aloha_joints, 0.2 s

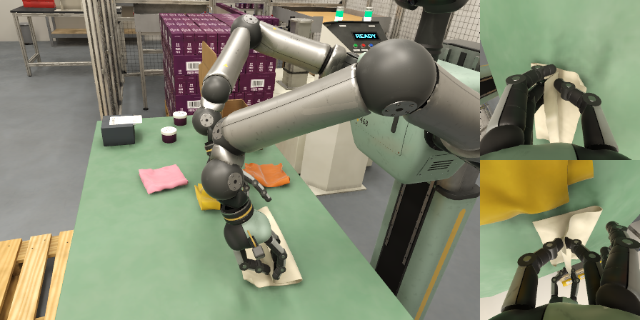R joints 111 27 -122 100 -40 36 -3, 490 -21 45, -26 45 -86, -95 2 30, 0, tips 0 -3 144, 23 78 145, 0 9 149, -23 78 145. L joints 120 15 -139 90 -68 46 -33, 491 199 42, -38 13 -92, 92 -5 -39, 0, tips 0 -1 142, 23 -15 146, 0 -13 150, -23 -14 146. Torso joints 655. Base. Camera 708 689 587, -26 -84 -48, -96 27 4
[2.093, 0.258, -2.430, 1.579, -1.189, 0.808, -0.568, 0.00, 0.000, -0.001, 0.142, 0.023, -0.015, 0.146, 0.000, -0.013, 0.150, -0.023, -0.014, 0.146, 1.941, 0.478, -2.130, 1.744, -0.703, 0.637, -0.052, 0.00, 0.000, -0.003, 0.144, 0.023, 0.078, 0.145, 0.000, 0.009, 0.149, -0.023, 0.078, 0.145, 0.655, 0.000, 0.000, 0.000]

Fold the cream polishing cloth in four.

[2.070, 0.246, -2.440, 1.550, -1.184, 0.813, -0.581, 0.00, 0.000, -0.020, 0.129, 0.023, -0.015, 0.146, 0.000, 0.013, 0.139, -0.023, -0.014, 0.146, 1.924, 0.459, -2.138, 1.718, -0.705, 0.640, -0.061, 0.00, 0.000, 0.023, 0.128, 0.023, 0.078, 0.146, 0.000, -0.036, 0.115, -0.023, 0.077, 0.145, 0.655, 0.000, 0.000, 0.000]
